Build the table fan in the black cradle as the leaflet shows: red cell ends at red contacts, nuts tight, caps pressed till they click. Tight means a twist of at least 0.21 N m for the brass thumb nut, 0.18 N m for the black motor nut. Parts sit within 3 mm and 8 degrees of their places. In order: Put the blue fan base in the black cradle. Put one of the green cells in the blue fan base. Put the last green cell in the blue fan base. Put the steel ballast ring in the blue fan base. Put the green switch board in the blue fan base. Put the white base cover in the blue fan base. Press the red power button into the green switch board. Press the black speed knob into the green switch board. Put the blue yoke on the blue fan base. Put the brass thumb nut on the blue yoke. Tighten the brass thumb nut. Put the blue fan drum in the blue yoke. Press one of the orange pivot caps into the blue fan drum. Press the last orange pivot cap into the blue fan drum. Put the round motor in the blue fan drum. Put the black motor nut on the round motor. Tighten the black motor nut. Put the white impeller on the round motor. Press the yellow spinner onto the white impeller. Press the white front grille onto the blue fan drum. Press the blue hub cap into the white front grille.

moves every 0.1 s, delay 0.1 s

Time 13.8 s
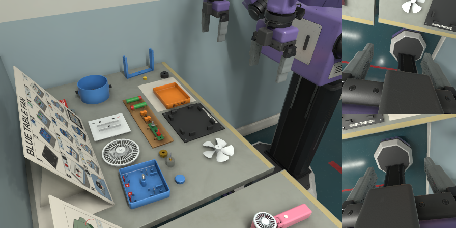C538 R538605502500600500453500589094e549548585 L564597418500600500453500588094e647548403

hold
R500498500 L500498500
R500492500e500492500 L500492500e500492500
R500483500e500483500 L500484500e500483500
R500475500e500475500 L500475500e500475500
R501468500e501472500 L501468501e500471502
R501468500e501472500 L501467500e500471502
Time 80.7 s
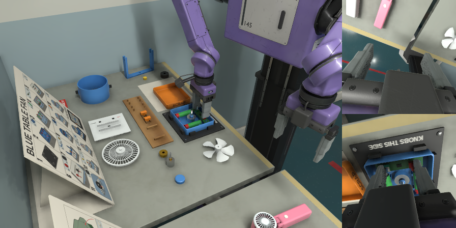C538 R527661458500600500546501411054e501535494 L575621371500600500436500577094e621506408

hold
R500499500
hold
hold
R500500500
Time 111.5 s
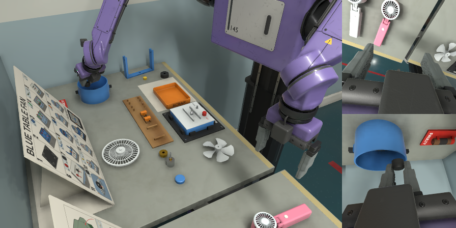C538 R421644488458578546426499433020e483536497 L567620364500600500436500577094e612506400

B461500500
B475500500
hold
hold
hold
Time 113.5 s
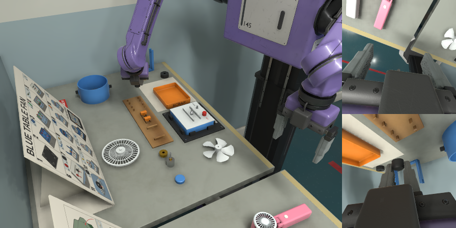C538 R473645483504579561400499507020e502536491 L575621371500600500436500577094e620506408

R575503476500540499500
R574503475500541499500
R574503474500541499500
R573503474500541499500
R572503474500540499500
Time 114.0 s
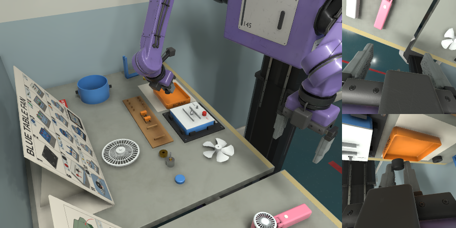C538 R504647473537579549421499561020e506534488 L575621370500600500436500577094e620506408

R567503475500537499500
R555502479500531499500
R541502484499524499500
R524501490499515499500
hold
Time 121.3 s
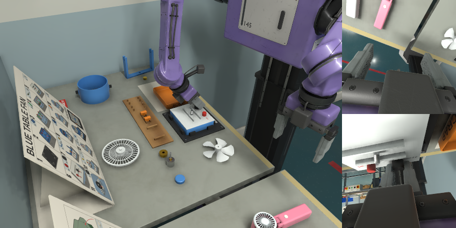C538 R527657464555579528454500589020e506539486 L575621371500600500436500577094e620506407

hold
R500502503
R501502503
hold
R502502503
R503502502
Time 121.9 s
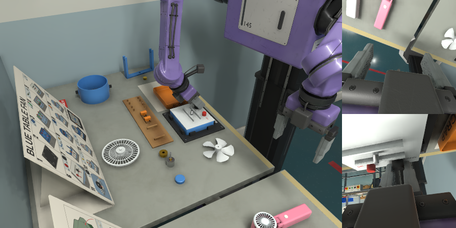C538 R527657465555579528455500589020e506539486 L575621370500600500436500577094e621506407

R504503501
hold
R503502499
hold
R504502498
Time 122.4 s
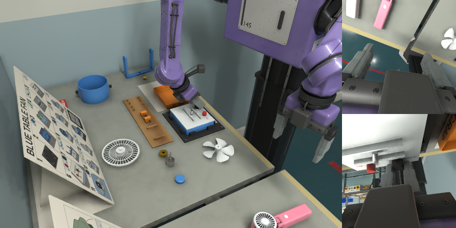C538 R527657465554579528454500589020e506539486 L575621371500600500436500577094e620506407

R503502497
R502502497
R502502497
R501502496
hold
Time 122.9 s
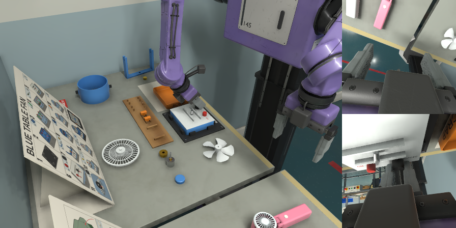C538 R527657465555579528454500589020e506539485 L575621371500600500436500577094e620506408

R500502496
R499502495
hold
R498503496
R498502496
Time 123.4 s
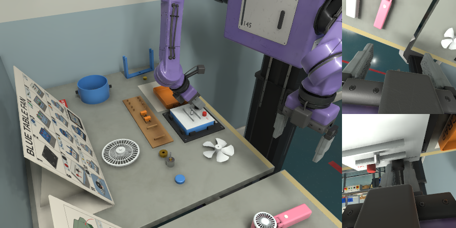C538 R527657464555578529454499589020e506539485 L575620371500600500436500577094e621506408

R498502497
hold
R498502498
R497502499
R497502500
R498502501
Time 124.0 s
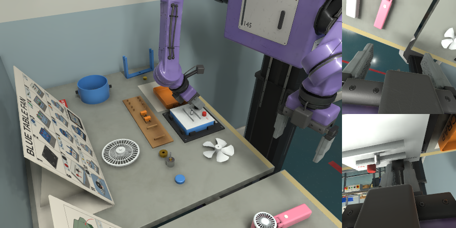C538 R527657464555578528454500589020e505539486 L575621371500600500436500577094e621506407

R499502502
R499502503
R499502504
R500503504
R501502504
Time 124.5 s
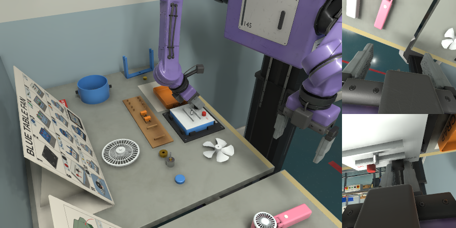C538 R527657465555579528454501589020e505539486 L575621370500600500436500577094e621506407

R502502504
R503502503
R504503502
R505502502
R505502501
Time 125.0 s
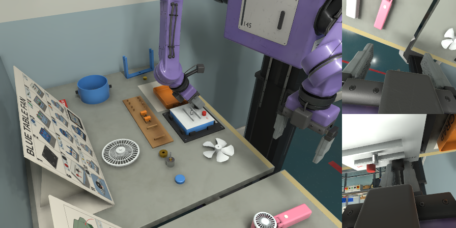C538 R527657465555579528455500589020e505538486 L575621370500600500436500577094e620506407

R504502500
R504503499
R504502498
R505502497
R505502497
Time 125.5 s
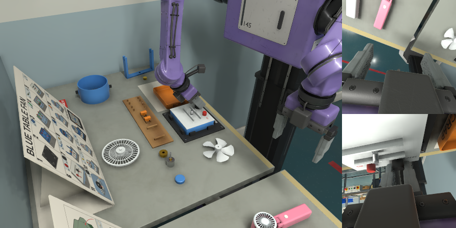C538 R528657465554579528454500589020e506538486 L575621371500600500436500577094e620506407

R504502497
R503502497
R503502496
hold
R502502495
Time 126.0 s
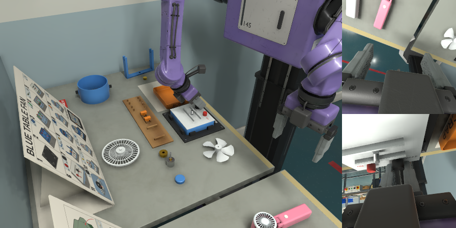C538 R528657465554579529454499589020e506539485 L575620371500600500436500577094e620506408

R501502494
R500502495
R500502497
R499502499498500500500
R499502500499499500500
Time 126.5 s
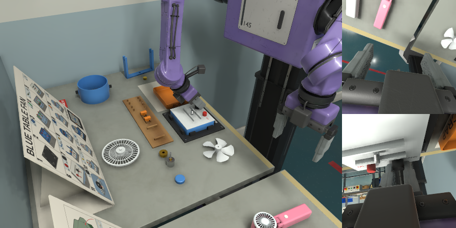C538 R527657465555579529454499589020e506539485 L575620371500600500436500577094e621506408

R499502502
R499502503
hold
R499503503
hold
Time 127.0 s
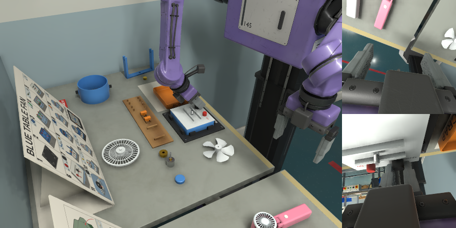C538 R527657465555579529453500588020e506539486 L575621370500600500436500577094e621506408

R500502502
R499502501
R498502500
R498502501
R498503501
R497503501
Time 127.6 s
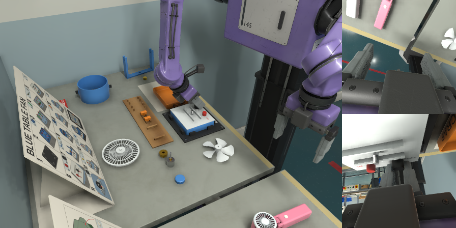C538 R527657465555579529453500588020e505539486 L575621371500600500436500577094e621506408

R497502501
R496502502
R497503503
R498503503
R498502503
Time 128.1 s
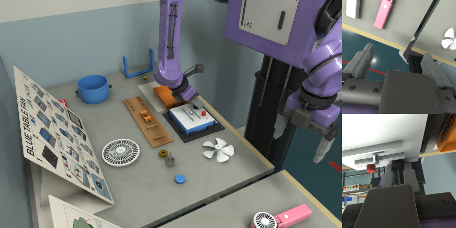C538 R526657465555579528453501588020e505539486 L575621370500600500436500577094e621506408

R497502504
R497503505
R498503506
R498503507
R499502507
R500503505501499500500
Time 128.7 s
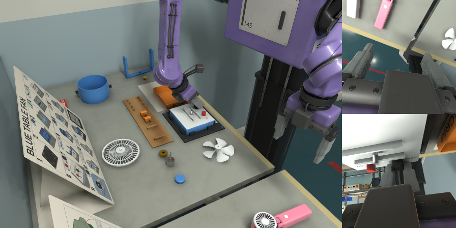C538 R527657465555579527454502589020e505539487 L575621370500600500436500577094e621506407

R499500501500500500500
hold
hold
hold
hold
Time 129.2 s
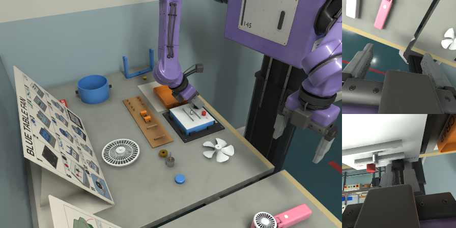C538 R527657465555579527454502589020e505539487 L575621370500600500436500577094e621506408

R499501502
R499503502502500501500
R499504502
R499506502
R498507502
R498508502
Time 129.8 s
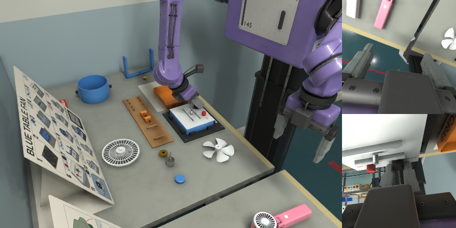C538 R527657465555579528454501589020e505539486 L575621371500600500436500577094e620506407

R499500501500500500500
hold
R499500501501500501500
hold
hold
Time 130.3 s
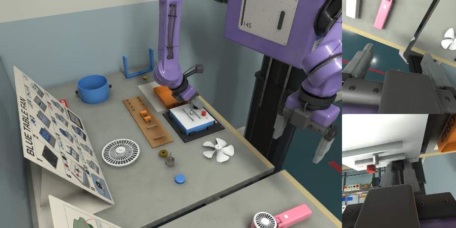C538 R527657465555578528454501589020e505539486 L575621370500600500436500577094e621506408

hold
R498500502501500501510
R498500502502500502500
hold
hold
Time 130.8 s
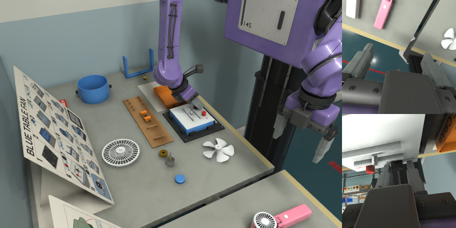C538 R526657465554579529454499589030e506539486 L575621371500600500436500577094e621506408

hold
hold
hold
R500482501499500499500
R498466502498501498500
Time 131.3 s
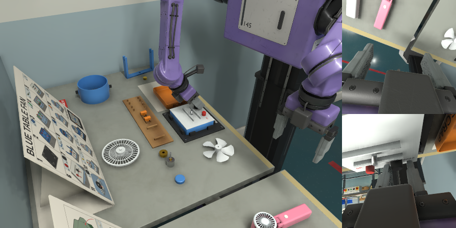C538 R526656466554579529454499589030e506538486 L575621370500600500436500577094e621506408

R488464510498507499500
R476474521499513500500
R463485528499519502500
R454491530498522506500
R450494530498523510500
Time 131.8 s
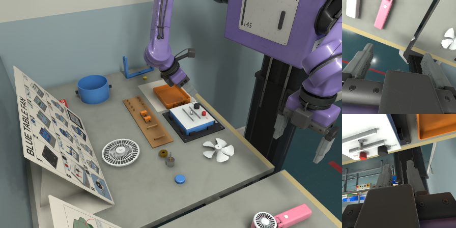C538 R515646473557581516472501596030e502527500 L575621371500600500436500577094e621506407

R448495530498524513500
R449495533499524515500
R451494537500524516500
R453494542501523516500
R456495545502523516500
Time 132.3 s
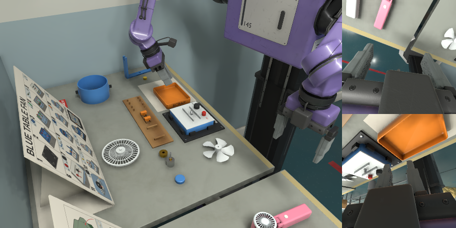C538 R494643487541591497507501600030e501519514 L575621371500600500436500577094e621506407

R459495547504523516500
R462494548505524515500
R462494547506524515500
R461494546506523514500
R458494545508523514500
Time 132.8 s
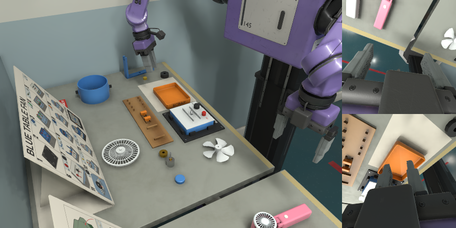C538 R476641507518598492541500591030e505513522 L575621371500600500436500577094e621506407

R456493544508523513500
R455493543508524511500
R455493542507524509500
R456493542505523506500
R458494540503522503500
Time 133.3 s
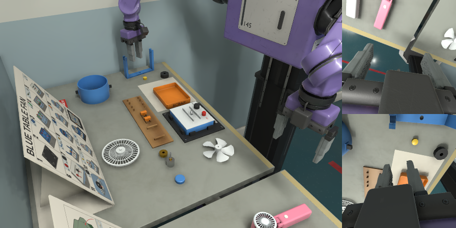C538 R460638523502600498567500574030e505513522 L575621370500600500436500577094e621506407

R466497533502519501500
R474499525501514500500
R485500515501508500500
hold
hold
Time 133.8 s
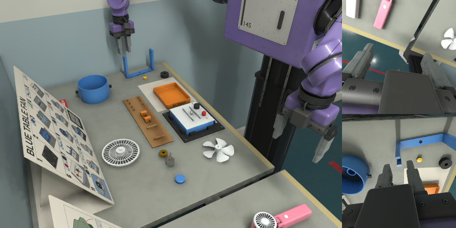C538 R447637535501600499582500558030e499517524 L575621371500600500436500577094e621506407

hold
hold
hold
R500511500500500501500
R499522500
R499532500
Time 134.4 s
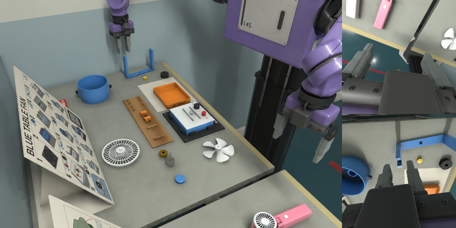C538 R447639535500600500582500557030e497519524 L575621371500600500436500577094e620506407

R499535500
R500532500
R500526500
R500516500
hold
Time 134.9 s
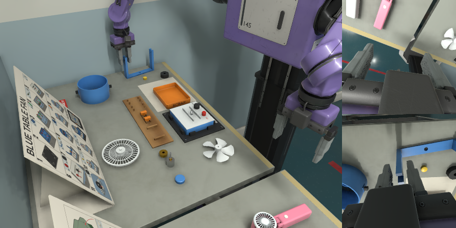C538 R447652535500600500582500557030e490526525 L575621371500600500436500577094e621506408

R500502500
hold
hold
R500500500500500500470
hold
hold
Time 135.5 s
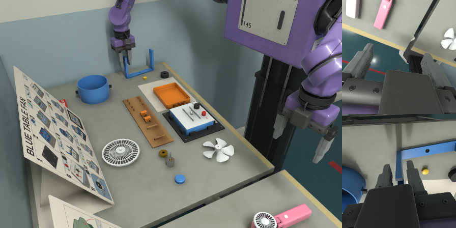C538 R447653535500600500582500557014e490527525 L575621371500600500436500577094e620506407

hold
R500492500
R501478500
R504469496501493500500
R511469490501480500500
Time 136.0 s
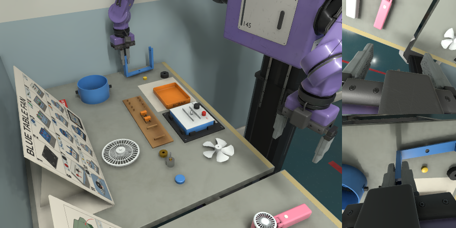C538 R447648535500600500581500559014e493523525 L575621371500600500436500577094e620506408

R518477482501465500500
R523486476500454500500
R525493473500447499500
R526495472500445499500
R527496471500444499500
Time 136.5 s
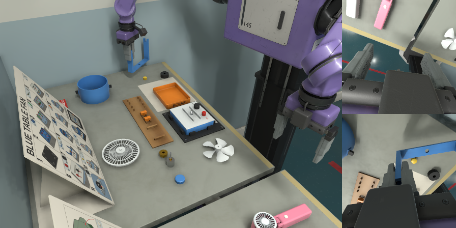C538 R456642525499600500529500596014e501515526 L575621371500600500436500577094e620506408

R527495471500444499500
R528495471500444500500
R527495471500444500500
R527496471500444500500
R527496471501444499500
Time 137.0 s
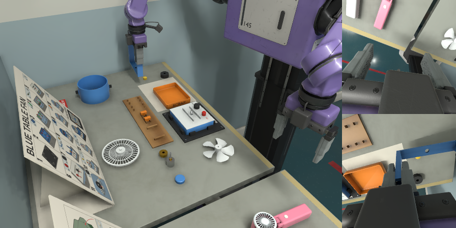C538 R468640513499600500448500586014e506511528 L575621371500600500436500577094e620506408

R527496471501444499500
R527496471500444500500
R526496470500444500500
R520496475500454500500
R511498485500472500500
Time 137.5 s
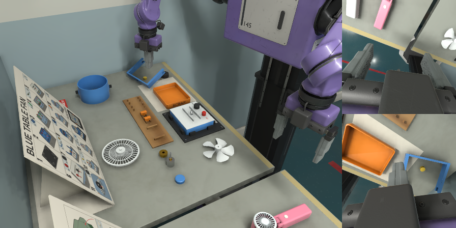C538 R479638501499600501402499522000e508509528 L575621371500600500436500577094e620506408

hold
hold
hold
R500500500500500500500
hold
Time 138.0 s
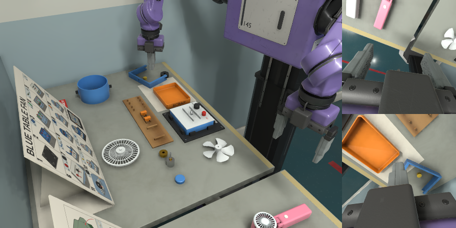C538 R480638499499600500401499511000e508509528 L575621371500600500436500577094e620506407

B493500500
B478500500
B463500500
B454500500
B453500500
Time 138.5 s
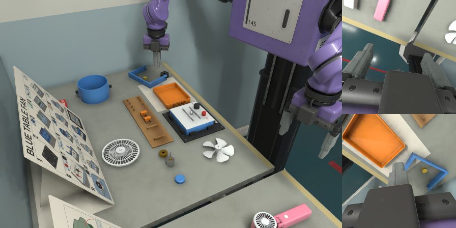C538 R490638508499600501401499511000e519509537 L585621379501600500436500577094e631506416

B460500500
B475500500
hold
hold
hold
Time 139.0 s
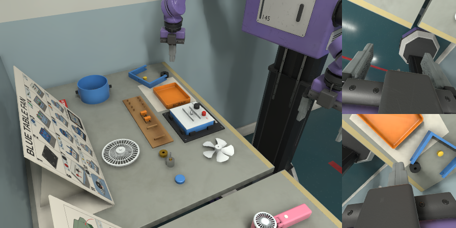C538 R499638515499600500401499511000e528509544 L594621387500600500436500577094e640506424

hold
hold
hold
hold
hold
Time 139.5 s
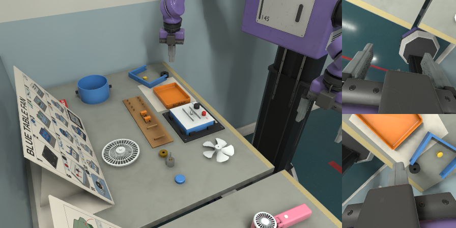C538 R500638516499600500401499511000e528509544 L595621387500600500436500577094e640506424

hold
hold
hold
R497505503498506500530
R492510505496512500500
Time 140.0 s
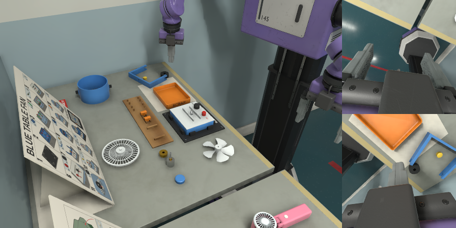C538 R499638515499600500401499511000e528509544 L595621387500600500436500577094e640506424

R488514507493516501500
R487515508490518502500
R487515508488518504500
R488514507487518505500
R487514507487518506500
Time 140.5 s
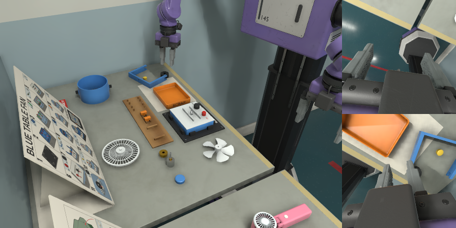C538 R494644518494599486407500537030e521513550 L594621387500600500436500577094e640506424

R486514507487518506500
R485514508488518507500
R486514508489518507500
R487514509493518506500
R488514510497517503500
